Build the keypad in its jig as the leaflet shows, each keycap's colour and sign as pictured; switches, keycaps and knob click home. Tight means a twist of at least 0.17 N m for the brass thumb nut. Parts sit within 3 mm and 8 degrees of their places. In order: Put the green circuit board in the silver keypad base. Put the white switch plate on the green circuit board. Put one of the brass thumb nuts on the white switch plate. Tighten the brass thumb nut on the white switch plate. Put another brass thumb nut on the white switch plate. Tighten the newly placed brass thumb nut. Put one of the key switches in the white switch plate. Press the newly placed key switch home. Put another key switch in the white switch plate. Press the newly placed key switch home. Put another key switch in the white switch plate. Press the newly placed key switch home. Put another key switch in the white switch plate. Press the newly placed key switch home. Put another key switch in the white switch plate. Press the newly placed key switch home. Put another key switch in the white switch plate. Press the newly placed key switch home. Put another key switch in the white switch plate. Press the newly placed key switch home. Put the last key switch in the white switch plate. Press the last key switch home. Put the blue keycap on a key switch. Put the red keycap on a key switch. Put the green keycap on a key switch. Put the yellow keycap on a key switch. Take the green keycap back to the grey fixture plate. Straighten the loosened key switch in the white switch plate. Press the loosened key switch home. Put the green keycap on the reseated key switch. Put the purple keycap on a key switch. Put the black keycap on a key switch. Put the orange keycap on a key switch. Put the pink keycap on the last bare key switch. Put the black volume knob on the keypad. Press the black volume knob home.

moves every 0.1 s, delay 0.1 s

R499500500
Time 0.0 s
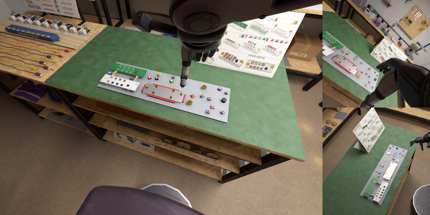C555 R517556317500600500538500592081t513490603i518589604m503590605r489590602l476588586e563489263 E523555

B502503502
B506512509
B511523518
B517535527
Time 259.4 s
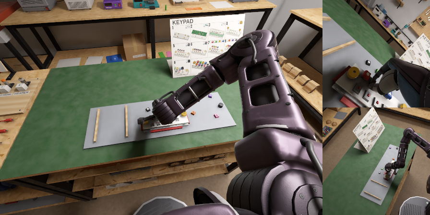C552 R495627339499600505483495598004t512528605i513550606m505537554r492535549l482534544e555547327 E476552

Rt500495500i499504500
Rt500494500i499506499m500500502r500500502l500500501
Rm500498503r500499504l500499503
Rt501494500i500502499m500498504r500500503
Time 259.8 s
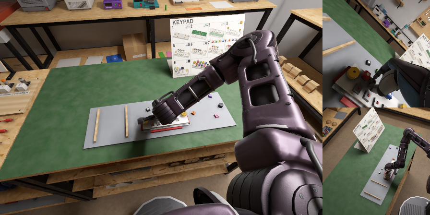C552 R495627339499600505483495598008t512525604i512555606m505537555r492535550l482534545e555547327 E476552

Rm500498504r500500503l500500503
R500497499i500499500m500500502l500500502
R500489499m500500502
R500485497494501499500t500500501m500500502r500500502l500500501
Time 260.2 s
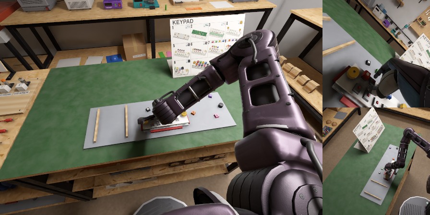C552 R495627339499600505483495598012t513521604i513556605m505535559r492535553l482533548e555547327 E476552

R501489493482501496500t500503500m500500502l500500501
R500495491478500496500e509491497
R499499493m500501501r500499501l501499501e508501498
R500503495495500500500e504506499
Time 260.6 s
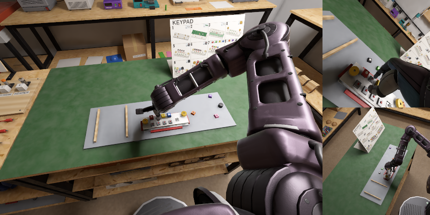C552 R496623336503599485484516597010t513523604i513556605m505535561r492535555l482533549e557542326 E476552

R501507497m500501501e502506500
R501509499e499504501
R501512499i500499500m500501501e499508501
R501513497e499508501
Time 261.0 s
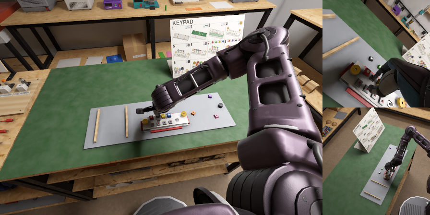C552 R496625336502599484484517597010t513523604i513554605m506536561r492534556l483532550e558545326 E476552

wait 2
Ri500503502
hold
R501509496t500497500i500509502
R500501495i500510502
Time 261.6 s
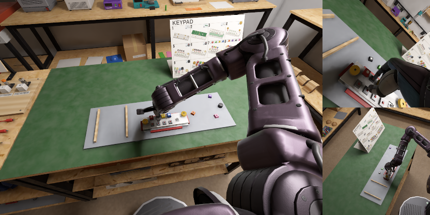C552 R496625337502599485484515598009t513523604i513552604m506537562r492534556l483532550e558545326 E476552

R499493496i499511502
R499491502500500500500i499510502
R499491510503500500500i500503500
R500497521507500501500i500497499
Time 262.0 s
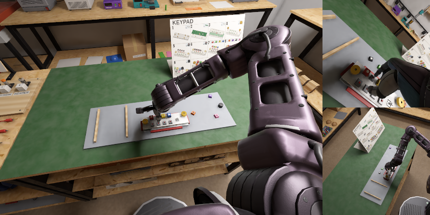C552 R496623336502599483484517597017t513520604i512563606m506537562r492534556l483532550e559543325 E476552

R500502531510500501500i500495499
R501507537512501502500e504515500
R501509537513501502500e504519500
R501513528510501502500e500517501
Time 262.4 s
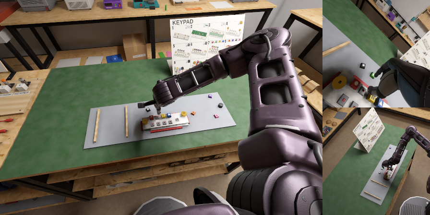C552 R496624347501600495484505599016t513520604i513560605m506537562r492534556l483532550e559546325 E476552

R501514518507500501500
R499510508
hold
hold
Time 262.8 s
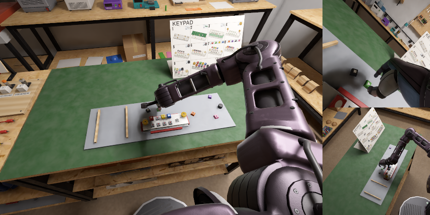C552 R497630356499600504485495599015t513520604i513559605m506537562r492534556l483532550e559552326 E476552

hold
hold
hold
R500505498
R500511498500501500500
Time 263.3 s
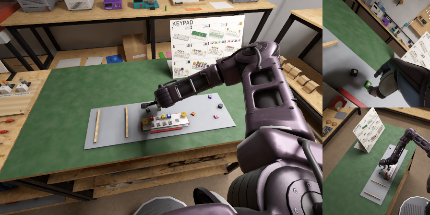C552 R496630356499600505485495599015t513520604i513559605m506537562r492534556l483532550e559552326 E476552

R500514498
R500511499e499511500
R500506499e502509499
hold
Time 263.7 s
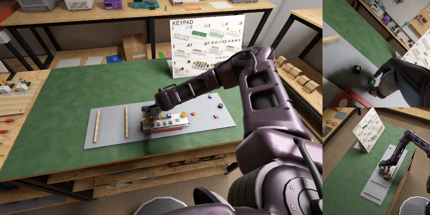C552 R497634356499600505485495599015t513520604i513559605m506537562r492534556l483532550e558554326 E476552

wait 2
R499500499
Rt500503501i500494500
Rt500503500
Rt500504500i500494500
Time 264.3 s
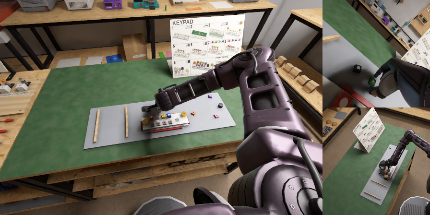C552 R497634356499600505485495599015t513520604i513558606m506537562r492534556l483532550e558556326 E476552

Rt500506500i501494500
Rt500505500i501494500
Rt500506500i501494500
Rt500508500i500494500
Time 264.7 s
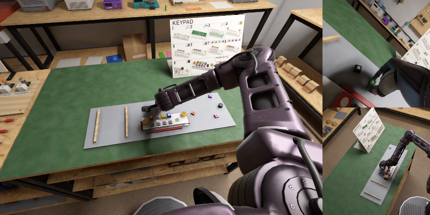C552 R497634356499600505485495599009t512522605i513550606m506537562r492534556l483532550e558556326 E476552

Rt500506499i500496499
Rt501511497i501492497m500500498r500500498l500501499
Rm500500497l500500498
R499494498t501514497i502489497r500500497
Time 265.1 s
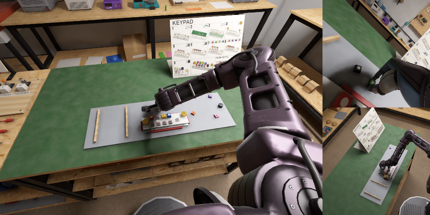C552 R497634356499600505485495599007t512523606i513548606m506537562r492534555l483533550e559556326 E476552

R499481494t501513497m500500497l500500498
R498473486m500500497r500500498l500500498
R498476475501499500500r500500498
R498484468m500500497r500500498l500500498e504492499
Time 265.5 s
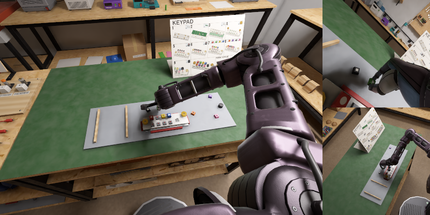C552 R496628354499600505485495599005t512525605i514549607m506537558r492534552l482533547e560553325 E476552

R498490466500499500500e501495500
R497495470r499501498
R498500478500499499500
R499501487m500501499l500501499
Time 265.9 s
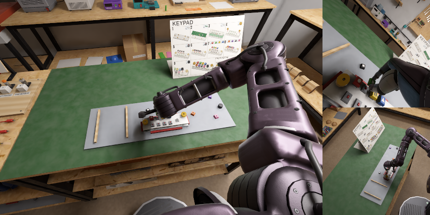C552 R496624342499600505484494599005t512525605i514549607m506537555r492534550l482533545e561552325 E476552

hold
Rt502511497r500501499
hold
hold
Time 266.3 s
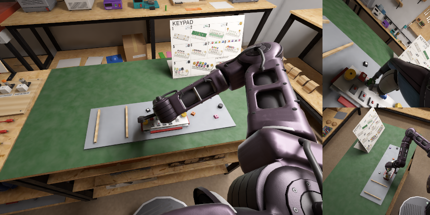C552 R496625339499600506484494598005t512525605i514549607m506538554r491535549l482534544e560552325 E476552

R498501500
R498502501500501500500
R498502501
R499500501500501500500
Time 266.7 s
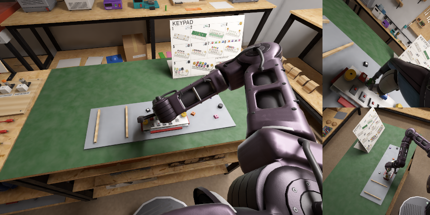C552 R496625339499600505484494599006t512525605i514549607m506538554r491535549l482534544e560553325 E476552

R499501500
R499502499
R499503498
R499502499
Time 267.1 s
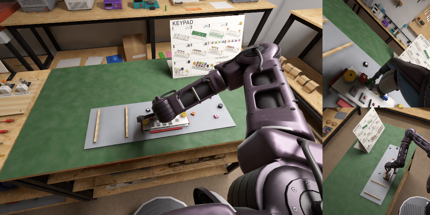C552 R495626340499600505485495599006t512525605i514548607m506538554r491535549l482534544e559553326 E476552

hold
hold
R500502499t502517495i502483493l500501500
R500503499t503523492i504477489l500501499
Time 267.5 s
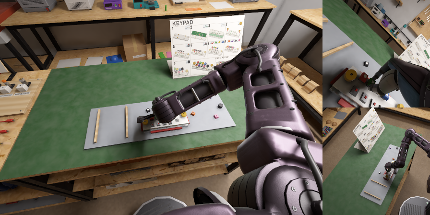C552 R495626340499600505485494599006t512525605i514548607m506538554r491535549l482534544e559554326 E476552

R500504499m500500499r500501499
R500505499t503524492
R501505499r500501499
hold
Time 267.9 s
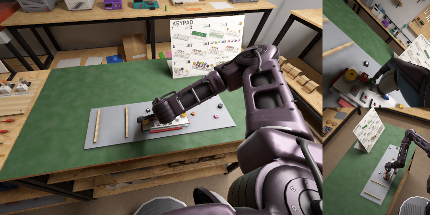C552 R495626340499600506485494599005t512525605i513547606m506538554r491536548l482535544e559554326 E476552

hold
R500507500
R501508500
R501509500
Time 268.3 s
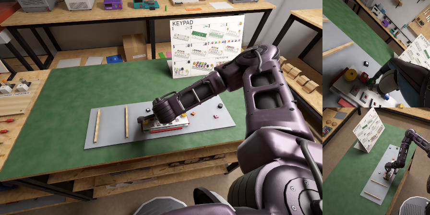C552 R495627340499600506485494599005t512525605i513547606m506538553r492536548l482535543e560554326 E476552

R501510500
hold
hold
R501505500
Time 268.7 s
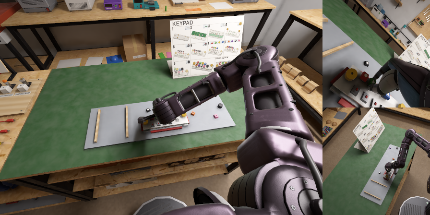C552 R495627340499600506485494599005t512525605i513548606m506538553r492536548l482535543e560555326 E476552

R500501499
R499498499
R499497499e498495501
R499497499
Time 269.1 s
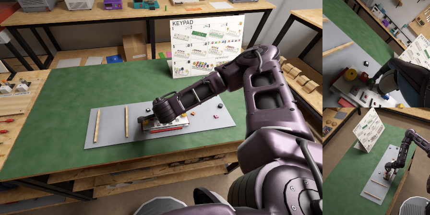C552 R496626340499600505485495599005t512525605i513548606m506538553r492536548l482535543e560554325 E476552

hold
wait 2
R499499499t501512497i502489496
R499500499t500501500i500500501
R499498499t500498500i500502500
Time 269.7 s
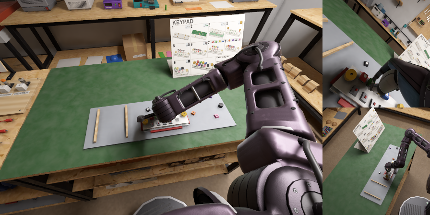C552 R495625339499600505485495599005t512525606i513548606m506538553r492536548l482535543e559552326 E476552

R499496499t500496499i499504499
R500493500t501491499i499513499m500499502r500500501l500500501
R500492499i499514498m500500505r500497503l501498502
R502492500500499500500t500498500i500508499m500500504r500499503l501498503
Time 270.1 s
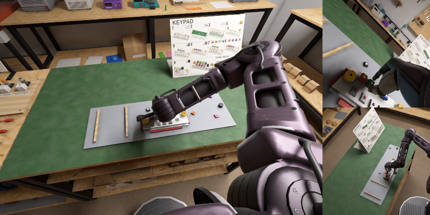C552 R495624340499600505485495599011t512521605i513552606m506538554r492536548l482535544e560551326 E476552

R505494502500498500500m500500503r500497504l501498503
R513496507500494500500t500503500i500498500m500499504
R522498511500490500500m500499504r500498503l500501503
R533499517500484500500t500502499m500500504r500500502l500501503
